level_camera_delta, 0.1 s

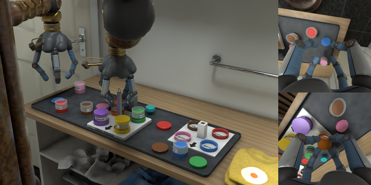R -74 496 1092, -1 100 8, 58 -6 81, 45, tips 0 -32 178, 33 0 178, -1 33 178, -32 -1 178. L -321 449 1210, 0 100 0, -95 0 -31, 61, tips 0 40 179, 41 0 179, 0 -40 179, -40 0 178. Base. Camera 571, 0 39 92, 100 -1 0

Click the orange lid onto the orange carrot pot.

R500501501491500498485t500506497i490500496m500490496r509500496 L500500500500500500499t500500500i500500500m500500500r500500500 B500500500
